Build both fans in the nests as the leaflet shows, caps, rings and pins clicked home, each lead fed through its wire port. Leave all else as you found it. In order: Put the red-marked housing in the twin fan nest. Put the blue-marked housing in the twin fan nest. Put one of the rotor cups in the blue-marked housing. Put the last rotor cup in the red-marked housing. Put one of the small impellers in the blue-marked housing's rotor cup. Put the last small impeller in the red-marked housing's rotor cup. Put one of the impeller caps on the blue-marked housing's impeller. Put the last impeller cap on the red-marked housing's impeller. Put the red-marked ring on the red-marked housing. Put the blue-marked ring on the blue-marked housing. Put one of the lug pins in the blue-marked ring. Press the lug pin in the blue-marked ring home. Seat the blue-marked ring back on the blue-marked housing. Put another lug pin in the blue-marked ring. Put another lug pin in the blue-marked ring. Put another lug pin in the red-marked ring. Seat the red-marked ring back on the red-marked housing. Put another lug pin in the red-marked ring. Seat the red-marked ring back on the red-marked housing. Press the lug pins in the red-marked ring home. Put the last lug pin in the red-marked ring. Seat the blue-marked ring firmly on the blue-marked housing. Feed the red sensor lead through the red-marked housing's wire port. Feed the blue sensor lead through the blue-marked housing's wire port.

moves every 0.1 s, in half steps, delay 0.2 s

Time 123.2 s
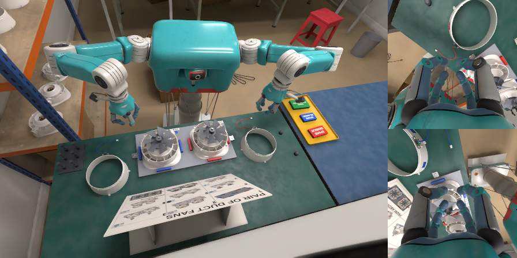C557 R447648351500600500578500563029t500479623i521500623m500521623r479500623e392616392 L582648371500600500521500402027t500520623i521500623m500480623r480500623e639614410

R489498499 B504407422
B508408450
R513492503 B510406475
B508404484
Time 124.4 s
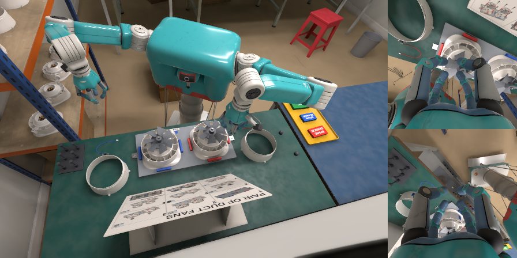C557 R413647375500600499594500533029t500479623i521500623m500521623r479500623e375616432 L546647347500600500486500401027t500520623i521500623m500480623r480500623e614614364

hold
hold
hold
hold
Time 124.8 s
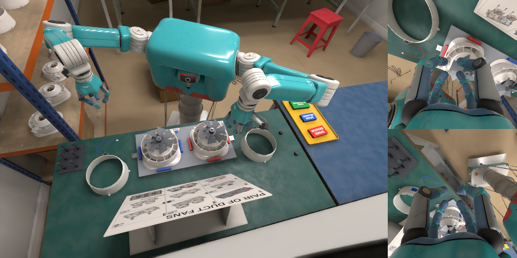C557 R416648370500600500593500536029t500479623i521500623m500521623r479500623e376616427 L550648347500600500489500401027t500520623i521500623m500480623r480500623e617614367

hold
hold
hold
hold
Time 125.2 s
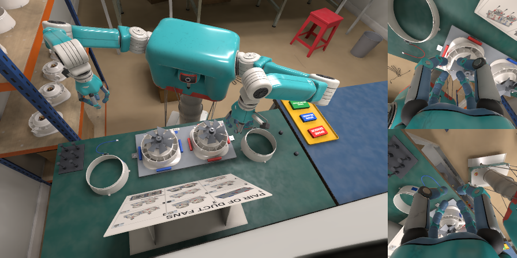C557 R416647370500600500593500536029t500479623i521500623m500521623r479500623e376616426 L550647348500600500490500401027t500520623i521500623m500480623r480500623e617614368

B500500500
hold
hold
hold
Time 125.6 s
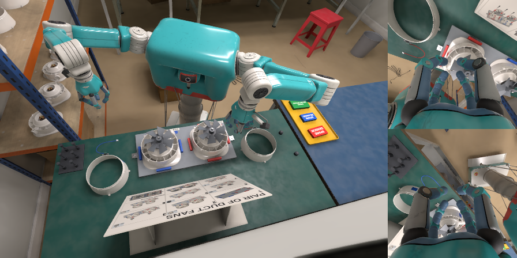C557 R416647370500600500593500536029t500479623i521500623m500521623r479500623e376616426 L550647348500600500490500401027t500520623i521500623m500480623r480500623e617614368

hold
R482496507 L518502500
R462494513 L540510498
R444492520 L564516497
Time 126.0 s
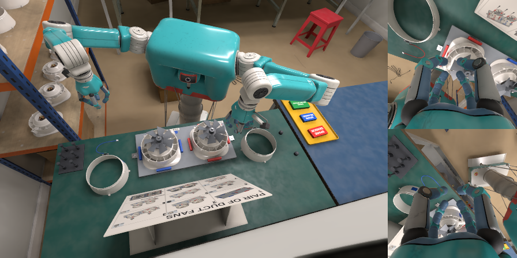C557 R416647370500600500593500536029t500479623i521500623m500521623r479500623e376616426 L550647348500600500490500401027t500520623i521500623m500480623r480500623e617614368

R434492523 L581520495
R444498520 L591524495
R462502513 L597526496
R482502507 L597528496
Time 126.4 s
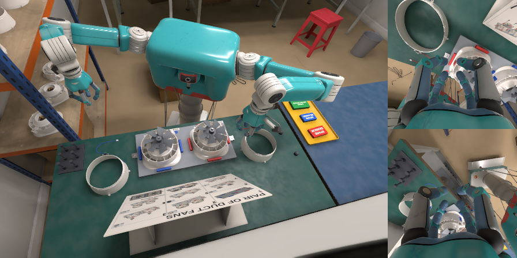C557 R404647374500600500593500536029t500479623i521500623m500521623r479500623e372617434 L563651347500600500490500401027t500520623i521500623m500480623r480500623e627616375

L596528494
L596526494499500498500
L597528493
L596528494
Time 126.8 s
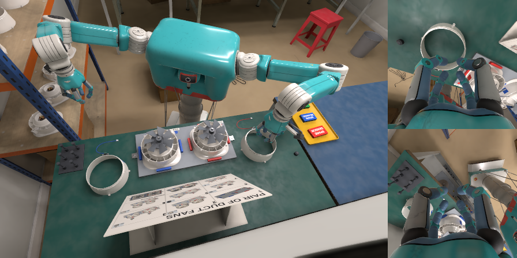C557 R399647375500600500593500536029t500479623i521500623m500521623r479500623e370617438 L584658345500600500490500401027t500520623i521500623m500480623r480500623e639618391

L596530494
L594532495
L594532495
L589534495
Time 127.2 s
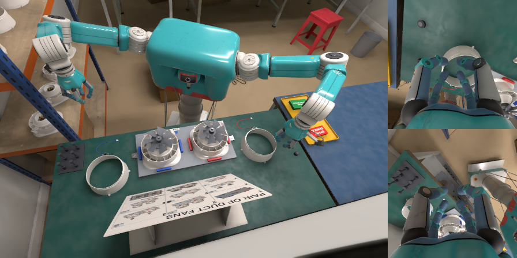C557 R399647375500600500593500536029t500479623i521500623m500521623r479500623e370617438 L606665344500600500490500401027t500520623i521500623m500480623r480500623e644617404

L579536495499500498500
L556532496
L533526499
L514514501
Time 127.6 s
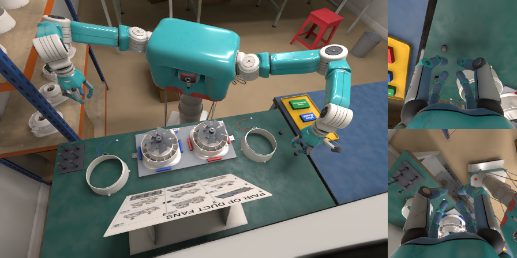C557 R399647375500600500593500536029t500479623i521500623m500521623r479500623e370617437 L625673342500600501490500401027t500520623i521500623m500480623r480500623e646615411

hold
hold
hold
hold
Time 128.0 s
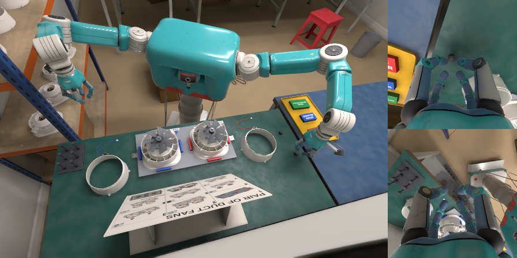C557 R399647375500600500593500536029t500479623i521500623m500521623r479500623e370617437 L629677342500600500490500401027t500520623i521500623m500480623r480500623e646615412

hold
hold
hold
hold
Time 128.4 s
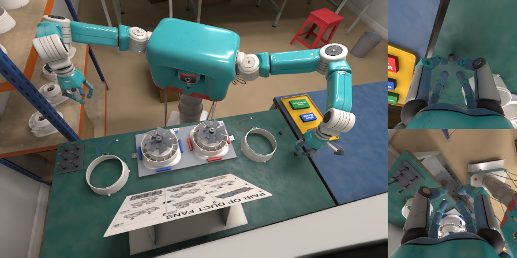C557 R399647375500600500593500536029t500479623i521500623m500521623r479500623e370617437 L629677342500600500490500401027t500520623i521500623m500480623r480500623e646615412

L500498500
hold
L500498500
hold
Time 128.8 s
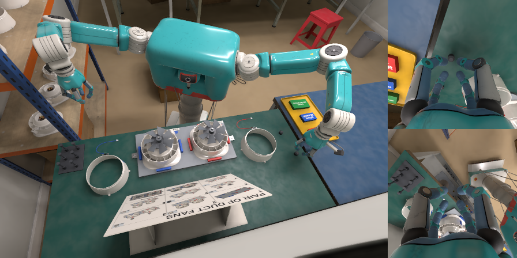C557 R399647375500600500593500536029t500479623i521500623m500521623r479500623e370617437 L629677342500600500490500401027t500520623i521500623m500480623r480500623e646615412

hold
L499520506
L500544510e504506505
L502550509e504508502
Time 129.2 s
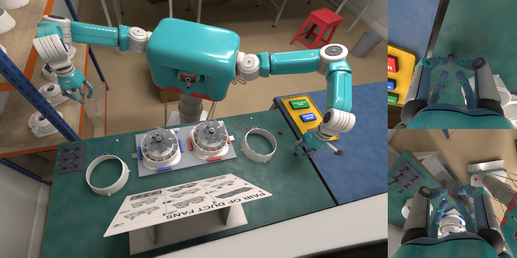C557 R399647375500600500593500536029t500479623i521500623m500521623r479500623e370617437 L629677342500600500490500401027t500520623i521500623m500480623r480500623e646615411

L500544503
L500528503
hold
hold
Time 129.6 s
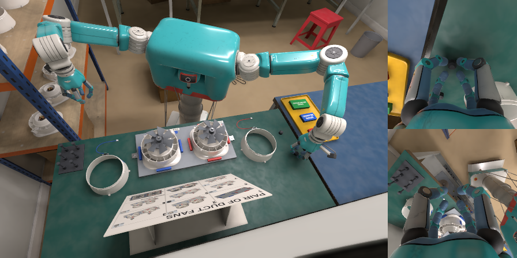C557 R399647375500600500593500536029t500479623i521500623m500521623r479500623e370617438 L629686343500600500490500401027t500520623i521500623m500480623r480500623e646616411

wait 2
Lt500495500i495500500m500505500r505500500
hold
Lt500495500i495500500m500505500r505500500
Lt500495500i495500500m500505500r506500500
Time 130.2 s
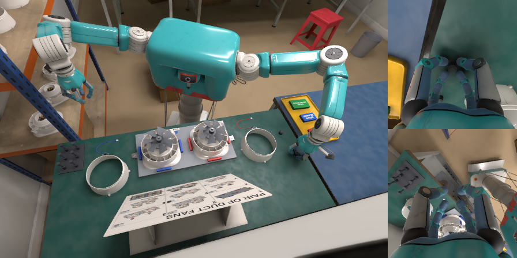C557 R399647375500600500593500536029t500479623i521500623m500521623r479500623e370617438 L629689343500600500490500401026t500519623i520500623m500480623r480500623e646617411

Lt500495500i495500500m500505500r505500500
Lt500495500i495500500m500506500r506500500
Lt500495497i493500496m500508496r507500496
Lt500487492i481500489m500519488r519500488
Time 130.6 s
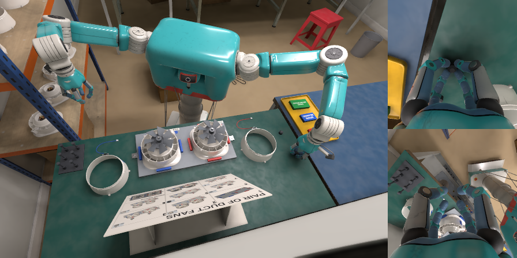C557 R399647375500600500593500536029t500479623i521500623m500521623r479500623e370617438 L629688343500600500490500401015t500514624i515500624m500485624r486500624e646617411

Lt500480485i472500479m500529478r528500478
Lt500478485i471500478m500530477r530500477
L500488500t500479486m500529478r529500479
L497472500r528500479
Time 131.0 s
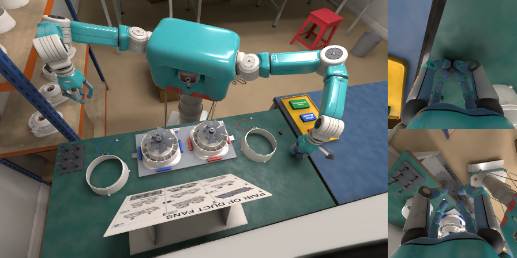C557 R399647375500600500593500536029t500479623i521500623m500521623r479500623e370617438 L629688343500600500490500401012t500512623i513500623m500487623r488500623e646617411

L480458501
L452450501
L428448500
L412448500
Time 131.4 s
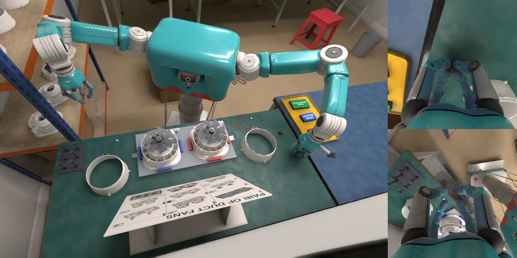C557 R399647375500600500593500536029t500479623i521500623m500521623r479500623e370617438 L627683343500600500490500401011t500512622i513500622m500487623r488500622e646616411

L403452499
L401456498
L398458498500500503500
L398462498
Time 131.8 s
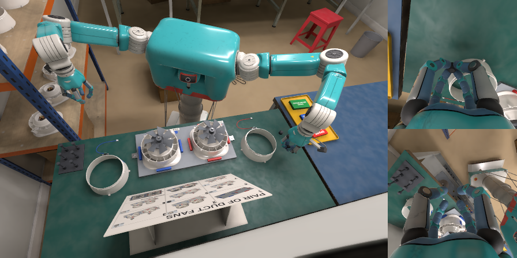C557 R399647375500600500593500536029t500479623i521500623m500521623r479500623e370617438 L612674343501600500490500401011t500512622i513500622m500487623r488500622e645617405

L396464499
L395464501e458502423
L396466499e451500424
L396468499e440496423
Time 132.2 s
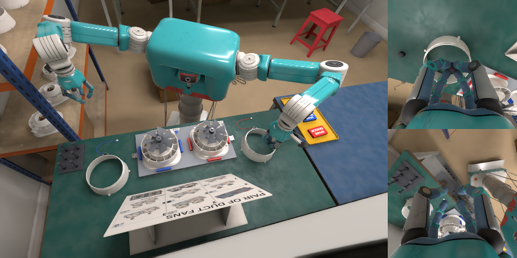C557 R399647375500600500593500536029t500479623i521500623m500521623r479500623e370617438 L586665342500600499489499401011t500512622i513500622m500487623r488500622e639619391

L395470498
L393472499
L395474501
L395474501
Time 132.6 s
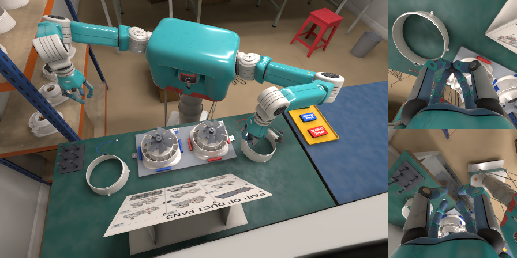C557 R399647375500600500593500536029t500479623i521500623m500521623r479500623e370617438 L563658342500600499490499401011t500512622i513500622m500487623r488500622e626618374

L395476501
L393478499501500502500
L393478499
L395480501500500500500
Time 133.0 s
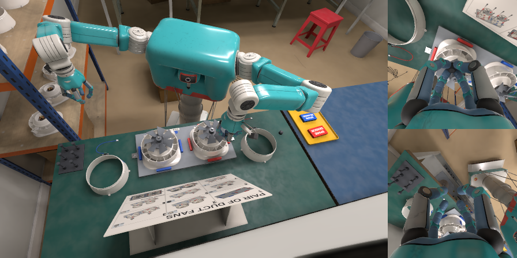C557 R399647375500600500593500536029t500479623i521500623m500521623r479500623e370617438 L542653341500600499490499401011t500512622i513500622m500487623r488500622e607616360

L395482501
L395484501e398480493
L393486499
L392488500
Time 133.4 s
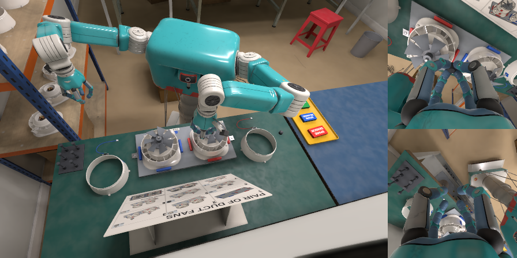C557 R399647375500600500593500536029t500479623i521500623m500521623r479500623e370617438 L516649341500600500490500401011t500512622i513500622m500487623r488500622e584614354

L396494499
L399498500
L416502501
L442508501
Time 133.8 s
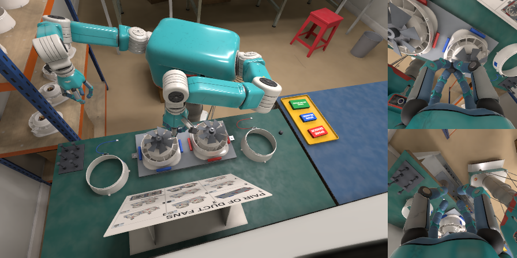C557 R399647375500600500593500536029t500479623i521500623m500521623r479500623e370617438 L492647340500600500490500401011t500512622i513500622m500487623r488500622e560611356

R501496502 L469508500
L490504500
hold
hold
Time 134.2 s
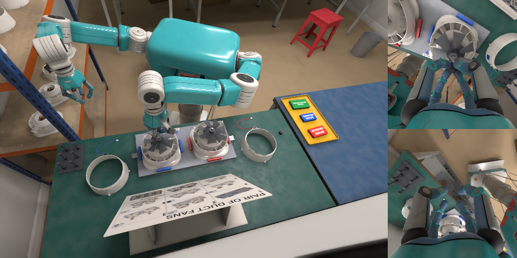C557 R399647375500600500593500536029t500479623i521500623m500521623r479500623e370617438 L478649340500600500490500401011t500512622i513500622m500487623r488500622e545612360

hold
hold
hold
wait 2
L498514501
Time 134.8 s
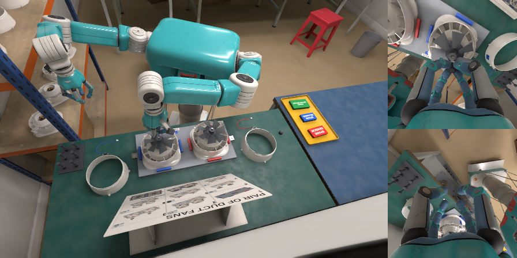C557 R399647375500600500593500536029t500479623i521500623m500521623r479500623e370617438 L478649340500600500490500401011t500512622i513500622m500487623r488500622e545612359

L497530503502500499500
L497530503
L500524503
L501520502
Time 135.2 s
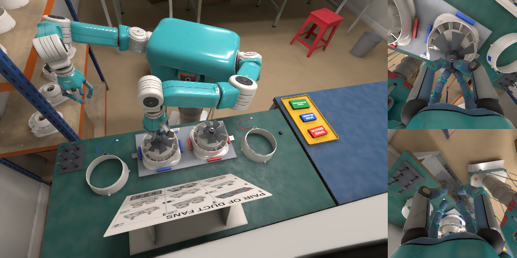C557 R399647375500600500593500536029t500479623i521500623m500521623r479500623e370617438 L477654340500600501490501401011t500512622i513500622m500487623r488500622e545614359

L501518502
L501518502
L501520502
L500520500
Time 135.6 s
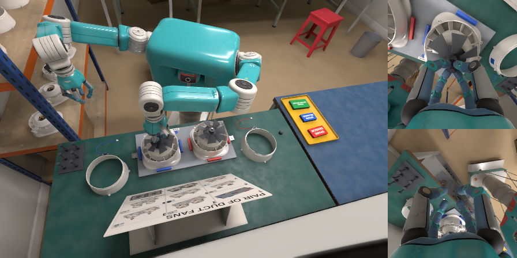C557 R399647375500600500593500536029t500479623i521500623m500521623r479500623e370617438 L477658340500600500490500401011t500512622i513500622m500487623r488500622e546616358

L500524500
L500524500
L501518502
L500504500
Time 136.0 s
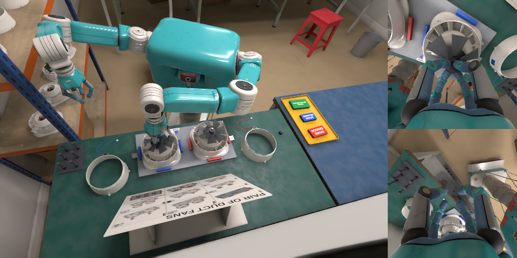C557 R399647376500600500593500536029t500479623i521500623m500521623r479500623e370617438 L477660340500600500490500401011t500512622i513500622m500488622r488500622e547618357

L500488500
L500488503
hold
L500498503
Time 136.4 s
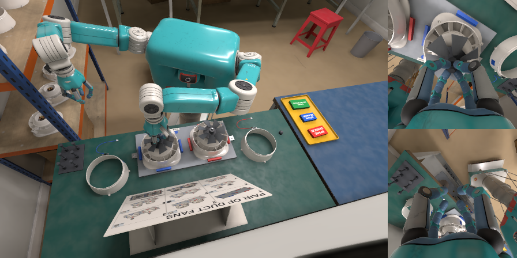C557 R399648375500600500593500536029t500479623i521500623m500521623r479500623e370617437 L477659340501600501490501401011t500512623i513500622m500487622r488500622e546617357

L501504502
L501504502
L501500502
hold
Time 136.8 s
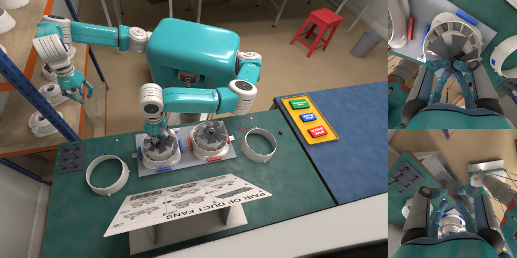C557 R399647375500600500593500536029t500479623i521500623m500521623r479500623e370617437 L477660340500600500489500401011t500512622i513500622m500487622r488500622e546617357

hold
Lt500489494i484500492m500516491r516500491
L501498502t500501500i499500500m500501500r501500500
Lt500502500i501500500m500499500r499500500
L501496502t500502500i502500500m500498500r498500500
Lt500503499i503500499m500497499r497500499
L500494500t500505500i506500500m500495500r494500500
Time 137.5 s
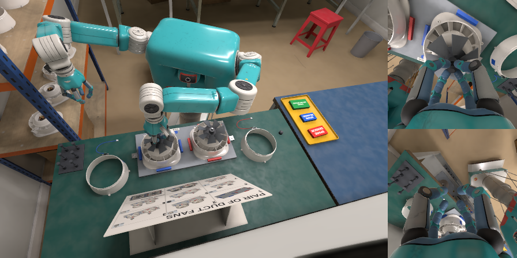C557 R399647375500600500593500536029t500479623i521500623m500521623r479500623e370617438 L477660341500600500490500401015t500514623i514500623m500486623r486500623e546617357

L500490500t500505500i506500500m500495500r494500500
L500482503i504500501
L501464504r498500500
L503448503
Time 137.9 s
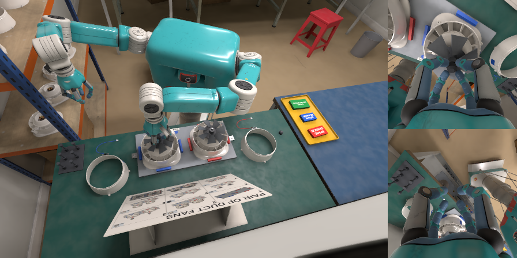C557 R399647375500600500593500536029t500479623i521500623m500521623r479500623e370617438 L477659340500600501490501401024t500519623i519500622m500481623r481500623e546617357

L503450503
L503462503498500501500
L503478503
L501490502
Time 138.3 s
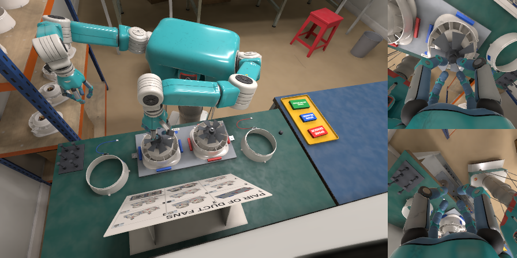C557 R399647375500600500593500536029t500479623i521500623m500521623r479500623e370617438 L477651340500600500490500401027t500520623i521500623m500480623r479500623e545612359

hold
hold
B500500501
B499500507
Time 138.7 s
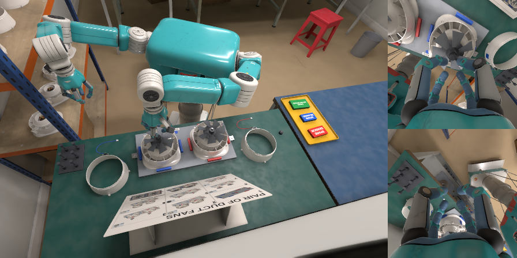C557 R399647375500600500593500536029t500479623i521500623m500521623r479500623e370617438 L478647341500600500490500401027t500520623i521500623m500479623r479500623e545611360

B497500519
R501496502 L503496503 B496500535
R503496500 L504496502 B494501547
B493503556
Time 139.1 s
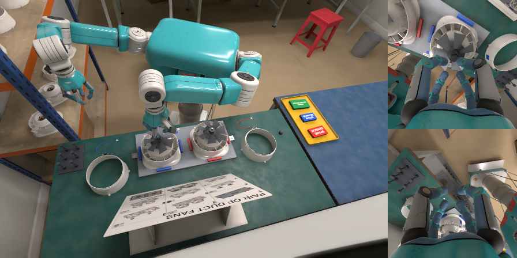C557 R401648373500600500592500538029t500479623i521500623m500521623r479500623e370617435 L480648340500600500492500400027t500520623i521500623m500479623r479500623e547611361

B492504565
R503498500 L503498500 B491506573
B491508578
B491511580
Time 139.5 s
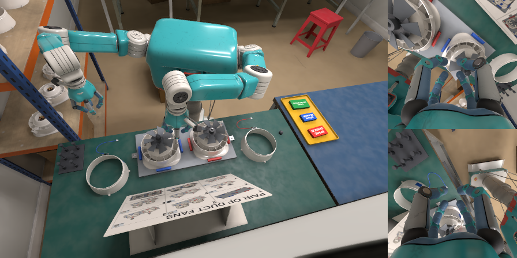C557 R415647360500600500585500552029t500479623i521500623m500521623r479500623e375617417 L498648340500600500507500400027t500520623i521500623m500479623r479500623e561611371

B490513578
B490516572
B491518565
B492521554
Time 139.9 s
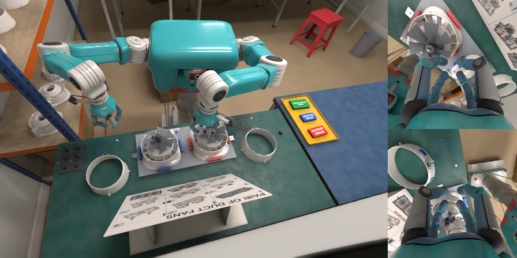C557 R434647347500600500574500567029t500479623i521500623m500521623r479500623e385617393 L519648343500600500525500403027t500520623i521500623m500479623r479500623e577611386

B493523541
B495525526
hold
R497496503 L497496503
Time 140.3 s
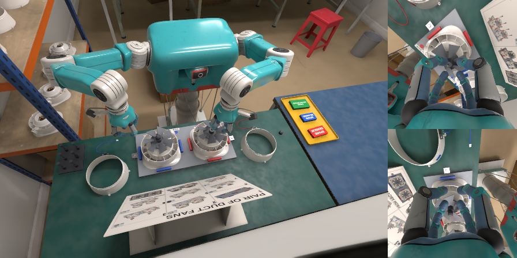C557 R452648338500600500563500578029t500479623i521500623m500521623r479500623e395617378 L537648348500600500541500409027t500520623i521500623m500479623r479500623e586611398

hold
hold
R501498502
hold
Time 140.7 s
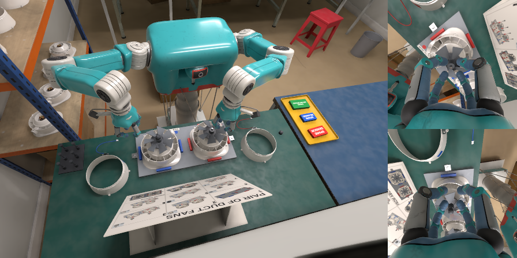C557 R453647338500600500561500579029t500479623i521500623m500521623r479500623e396617376 L538647349500600500542500409027t500520623i521500623m500479623r479500623e586611400

hold
hold
hold
L518502506 B500500500
